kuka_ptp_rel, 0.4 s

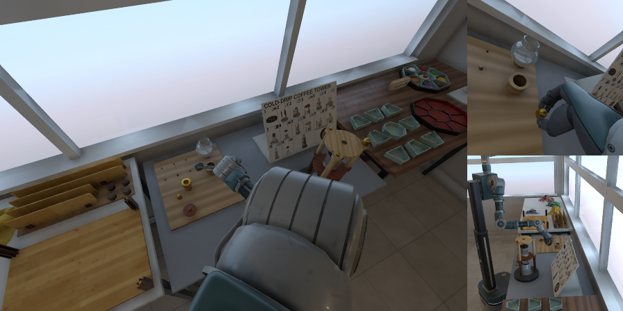R joints -15 14 25 95 -10 -62 53, 340 -476 80, 0 0 -100, 39 -92 0, 14, tips 15 31 124, 24 60 126, 6 60 125, -10 41 57, -21 40 52. Torso joints 852. Base. Head -61 53. Camera 87 -69 846, 29 -53 -80, -88 -48 0

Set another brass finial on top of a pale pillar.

PTP_REL {A1 -10.47, A2 4.41, A3 9.34, A4 11.24, A5 11.97, A6 -4.48, A7 -4.91}
GRIP(0.0)
SET_thumb({thumb_x 1.0, thumb_y 2.3, thumb_z -0.9})
SET_index({index_x -0.2, index_y -2.0, index_z -0.5})
SET_middle({middle_x 0.3, middle_y -1.1, middle_z -0.7})
SET_ring({ring_x -1.0, ring_y 1.9, ring_z -1.0})
SET_little({little_x -0.4, little_y 1.0, little_z -0.8})
